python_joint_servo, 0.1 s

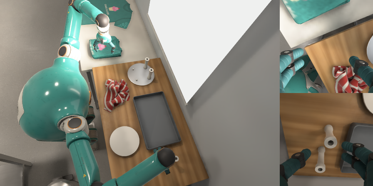R joints 117 110 -69 97 107 -95 -82, 479 -468 140, 16 4 -99, -17 99 1, 56, tips 0 -37 146, 12 36 147, -12 36 147. L joints 153 104 -82 135 -50 103 43, 309 271 169, -1 1 -100, 91 -41 -1, 83, tips 0 51 146, 12 -49 147, -12 -50 147. Torso joints 338. Base. Camera 245 -532 1059, 21 44 -87, 96 -24 11
right.servo_j([2.042, 1.912, -1.209, 1.695, 1.862, -1.651, -1.429])
right.gripper.move(0.056)
right.move_thumb(0.000, -0.037, 0.146)
right.move_index(0.012, 0.036, 0.147)
right.move_middle(-0.012, 0.036, 0.147)
left.servo_j([2.672, 1.814, -1.436, 2.353, -0.874, 1.805, 0.748])
left.gripper.move(0.083)
left.move_thumb(0.000, 0.051, 0.146)
left.move_index(0.012, -0.049, 0.147)
left.move_middle(-0.012, -0.050, 0.147)
torso.move(0.338)
base.move(0.000, 0.000, 0.000)

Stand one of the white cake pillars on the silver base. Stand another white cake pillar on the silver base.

right.servo_j([2.040, 1.917, -1.208, 1.690, 1.858, -1.654, -1.438])
right.move_thumb(0.000, -0.038, 0.146)
left.gripper.move(0.084)
left.move_middle(-0.012, -0.049, 0.147)
